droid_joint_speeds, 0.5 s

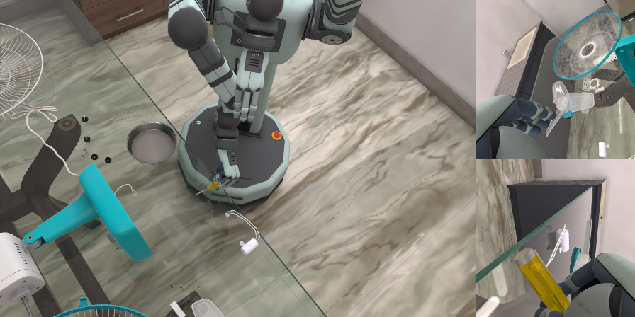R joints 121 -6 39 113 45 40 -35, 520 -42 58, 47 -42 -77, 69 72 2, 0, tips 13 33 103, 14 43 104, 5 38 52, -9 36 47. L joints 157 -3 63 73 72 -37 -15, 485 -17 423, 0 0 -100, -100 0 0, 81, tips 13 10 103, 18 -89 104, 3 -89 105, -11 -90 102. Torso joints 636. Camera 1059 -27 1133, -51 3 -86, -13 99 11

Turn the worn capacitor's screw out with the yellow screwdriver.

[0.08, 0.71, -0.40, 0.23, -1.20, 0.13, -0.80, 1.00, 0.000, 0.011, -0.004, 0.002, -0.009, -0.003, 0.000, 0.000, 0.000, 0.000, 0.000, 0.000, 0.00, 0.00, 0.00, 0.00, 0.00, 0.00, 0.00, 0.00, 0.000, 0.000, 0.000, 0.000, 0.000, 0.000, 0.000, 0.000, 0.000, 0.000, 0.000, 0.000, 0.000]
